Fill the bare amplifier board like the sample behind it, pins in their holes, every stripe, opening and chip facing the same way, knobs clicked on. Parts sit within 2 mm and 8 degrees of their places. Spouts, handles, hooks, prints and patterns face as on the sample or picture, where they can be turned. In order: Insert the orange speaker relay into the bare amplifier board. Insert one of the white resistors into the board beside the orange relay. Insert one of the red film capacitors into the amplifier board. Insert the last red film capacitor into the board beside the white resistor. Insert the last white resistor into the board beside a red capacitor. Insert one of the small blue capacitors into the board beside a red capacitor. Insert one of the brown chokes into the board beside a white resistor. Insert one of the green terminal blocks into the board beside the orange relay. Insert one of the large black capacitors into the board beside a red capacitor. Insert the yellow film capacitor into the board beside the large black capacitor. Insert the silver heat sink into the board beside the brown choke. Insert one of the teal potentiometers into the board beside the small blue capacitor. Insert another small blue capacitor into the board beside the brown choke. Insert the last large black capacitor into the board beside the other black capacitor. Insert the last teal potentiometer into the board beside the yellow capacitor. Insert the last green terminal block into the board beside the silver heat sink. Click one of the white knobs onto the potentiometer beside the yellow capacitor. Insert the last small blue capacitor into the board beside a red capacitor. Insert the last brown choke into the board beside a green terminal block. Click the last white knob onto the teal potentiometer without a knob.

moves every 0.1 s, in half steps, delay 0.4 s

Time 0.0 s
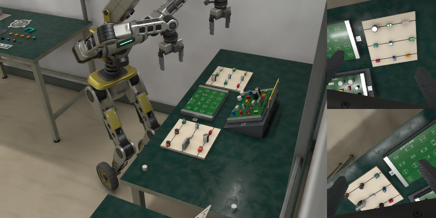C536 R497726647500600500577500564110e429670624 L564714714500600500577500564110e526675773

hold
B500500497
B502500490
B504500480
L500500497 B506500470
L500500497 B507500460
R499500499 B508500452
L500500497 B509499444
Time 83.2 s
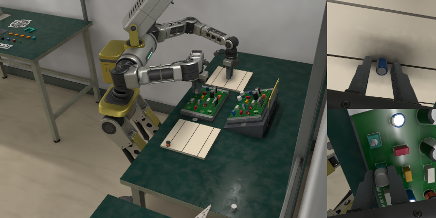C536 R530781667500600500590500456020e515706599 L581787713500600500552500586031e525723759

R500504500
R500502500500500500510 L500500500500500500469
R500502500500500500509
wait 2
R500498500
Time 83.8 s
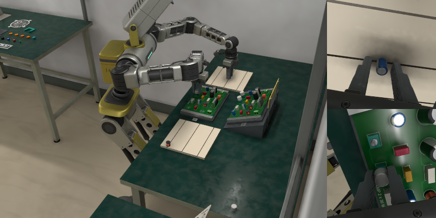C536 R530781667500600500590500456020e515707599 L581787713500600500552500586031e525723759

R500494500 L500492500
R500488500 L500478500500502500500
R500478500 L496454496500506500500
R500468497 L490434487500516500500
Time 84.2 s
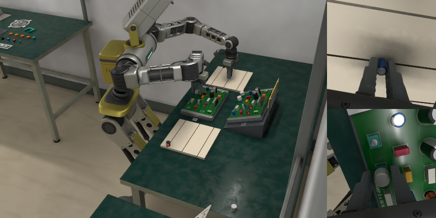C536 R530781667500600500590500456029e515707599 L581787713500600500552500586015e525723759

R497468492 L472432468500538500500e503474500
R495472479500500500505 L454444447501562501500e504474498
R488484449 L441466432501582501500
R480494417 L433486422501592501500
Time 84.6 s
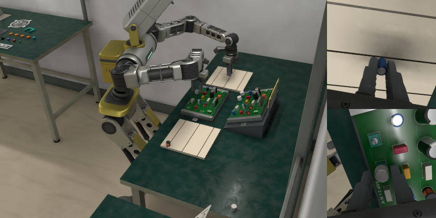C536 R530779667500600500590500456029e515705599 L580782713500600500553500585015e525722760

R472498393 L429496418500596500500
R465500381 L427502420500598500500
R459502375 L427502420499598501500
R456502375e435488385 L429500418499598501500e530500454
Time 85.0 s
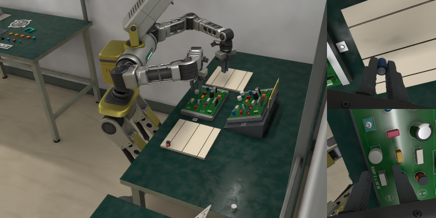C536 R528773659500600500590500456034e514702593 L570770701500600500588500547015e526717759

R455500377e421490391 L429500418500598500500e530498446
R451500378e407496395 L429500418500598500500e533500437
R448502378 L429500418501598501500e534506430
R444500380 L427500420500598503500e531504422
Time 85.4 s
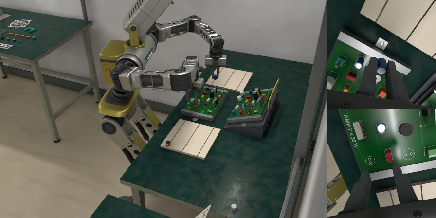C536 R520773633500600500590500456034e506700568 L554770683500600500597500476015e531718753

R439504381 L427506420499596501500e526506415
R439508384 L430510419499596501500e522504408
R437520387 L432524421500596500500
R438530394 L435536426500590500500
